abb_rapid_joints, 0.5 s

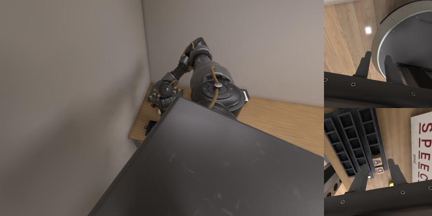R joints 78 69 -123 131 -56 -31 -56, 276 -400 916, 0 0 -100, 34 -94 0, 43. L joints 7 11 -120 30 -1 -17 119, 73 254 480, 0 0 -100, 0 -100 0, 30. Torso joints 883. Base. Head -58 53. Camera 90 -64 1571, 32 -51 -80, -85 -53 0
T_ROB_R: MoveAbsJ [77.7,68.6,-122.9,130.7,-55.9,-31.2,-56.0], vmax, fine, tool0;
T_ROB_R: g_MoveTo 42.8;
T_ROB_L: MoveAbsJ [7.1,11.2,-119.7,30.0,-1.1,-16.9,119.4], vmax, fine, tool0;
T_ROB_L: g_MoveTo 30.0;
Set_torso [883.5];
Set_base [0.0,0.0,0.0];
Set_head [-57.9,52.6];

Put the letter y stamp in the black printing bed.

T_ROB_R: MoveAbsJ [94.9,79.8,-116.3,136.4,-76.4,-17.5,-51.0], vmax, fine, tool0;
T_ROB_L: MoveAbsJ [7.1,11.2,-119.7,30.2,-1.1,-17.0,119.4], vmax, fine, tool0;
